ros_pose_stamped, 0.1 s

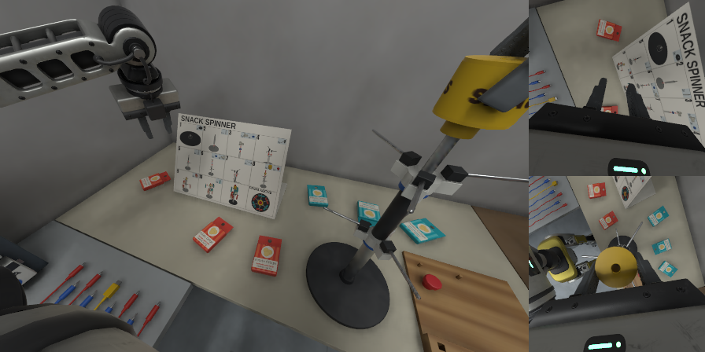R 359 -108 465, 6 33 -94, 98 -19 0, 59. L 424 427 303, 21 37 -91, 87 -50 0, 36. Base. Head 20 40. Camera 120 29 504, 72 26 -64, 34 -94 0
right_pose: {position: {x: 0.3590, y: -0.1077, z: 0.4649}, orientation: {x: -0.759, y: -0.628, z: -0.132, w: 0.111}}
right_gripper: {position: 0.0589}
left_pose: {position: {x: 0.4236, y: 0.4271, z: 0.3027}, orientation: {x: -0.846, y: -0.488, z: -0.187, w: 0.109}}
left_gripper: {position: 0.0358}
base: {forward: 0.0000, left: 0.0000, turn_left: 0.000}
head: {pan: 0.348, tilt: 0.700}

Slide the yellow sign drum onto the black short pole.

right_pose: {position: {x: 0.3591, y: -0.1083, z: 0.4361}, orientation: {x: -0.759, y: -0.628, z: -0.131, w: 0.108}}
right_gripper: {position: 0.0489}
left_pose: {position: {x: 0.4236, y: 0.4271, z: 0.3031}, orientation: {x: -0.846, y: -0.487, z: -0.187, w: 0.108}}
base: {forward: -0.0002, left: 0.0000, turn_left: 0.000}
